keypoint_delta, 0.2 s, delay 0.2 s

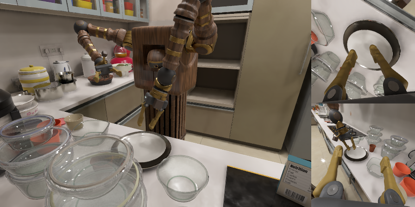R -233 178 804, 43 15 -89, -90 13 -41, 100. L -44 331 600, -40 91 -12, 88 41 24, 36. Camera 421, -1 38 93, 100 2 0

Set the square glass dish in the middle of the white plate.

R500500500501500500501499500 L377490503511503515495502543
